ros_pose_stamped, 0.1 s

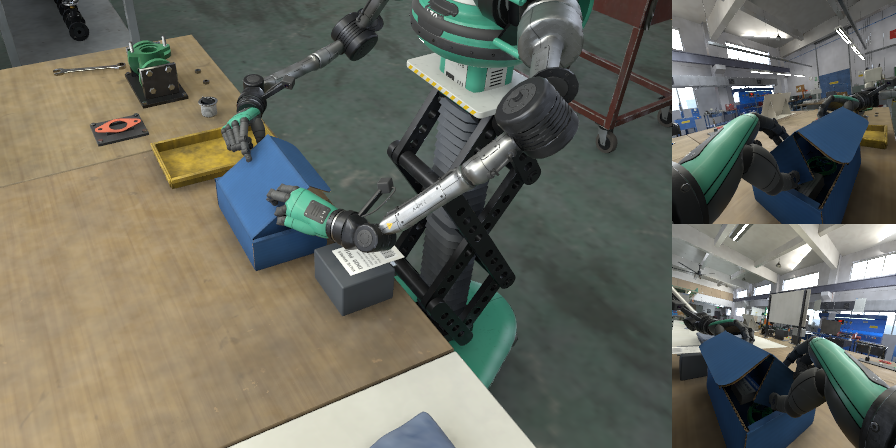R 481 -72 115, 10 78 -61, 68 39 62, 28, tips 15 18 124, 14 78 125, 6 44 71, -10 41 63, -21 39 57. L 487 124 116, 5 -78 -62, -65 44 -61, 49, tips 15 -15 124, 24 -79 126, 6 -79 126, -10 -40 66, -22 -39 59. Base. Camera 884 1063 893, -36 -69 -63, -89 46 0
right_pose: {position: {x: 0.4807, y: -0.0718, z: 0.1147}, orientation: {x: -0.351, y: -0.827, z: -0.424, w: 0.117}}
right_gripper: {position: 0.0284}
right_thumb: {thumb_x: 0.0149, thumb_y: 0.0175, thumb_z: 0.1244}
right_index: {index_x: 0.0144, index_y: 0.0782, index_z: 0.1252}
right_middle: {middle_x: 0.0064, middle_y: 0.0437, middle_z: 0.0710}
right_ring: {ring_x: -0.0096, ring_y: 0.0406, ring_z: 0.0630}
right_little: {little_x: -0.0215, little_y: 0.0394, little_z: 0.0569}
left_pose: {position: {x: 0.4867, y: 0.1236, z: 0.1158}, orientation: {x: 0.326, y: -0.840, z: 0.414, w: 0.130}}
left_gripper: {position: 0.0492}
left_thumb: {thumb_x: 0.0149, thumb_y: -0.0148, thumb_z: 0.1241}
left_index: {index_x: 0.0236, index_y: -0.0786, index_z: 0.1259}
left_middle: {middle_x: 0.0065, middle_y: -0.0793, middle_z: 0.1256}
left_ring: {ring_x: -0.0099, ring_y: -0.0401, ring_z: 0.0656}
left_little: {little_x: -0.0216, little_y: -0.0388, little_z: 0.0595}
base: {forward: 0.0000, left: 0.0000, turn_left: 0.000}

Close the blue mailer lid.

right_pose: {position: {x: 0.4834, y: -0.0752, z: 0.1165}, orientation: {x: -0.354, y: -0.826, z: -0.422, w: 0.124}}
right_gripper: {position: 0.0283}
right_thumb: {thumb_x: 0.0160, thumb_y: 0.0174, thumb_z: 0.1247}
right_index: {index_x: 0.0149, index_y: 0.0776, index_z: 0.1252}
right_middle: {middle_x: 0.0064, middle_y: 0.0438, middle_z: 0.0710}
right_ring: {ring_x: -0.0096, ring_y: 0.0407, ring_z: 0.0631}
right_little: {little_x: -0.0212, little_y: 0.0395, little_z: 0.0569}
left_pose: {position: {x: 0.4871, y: 0.1242, z: 0.1163}, orientation: {x: 0.322, y: -0.845, z: 0.406, w: 0.131}}
left_gripper: {position: 0.0524}
left_thumb: {thumb_x: 0.0159, thumb_y: -0.0128, thumb_z: 0.1241}
left_index: {index_x: 0.0236, index_y: -0.0831, index_z: 0.1259}
left_middle: {middle_x: 0.0065, middle_y: -0.0838, middle_z: 0.1256}
left_ring: {ring_x: -0.0099, ring_y: -0.0401, ring_z: 0.0655}
left_little: {little_x: -0.0213, little_y: -0.0388, little_z: 0.0592}
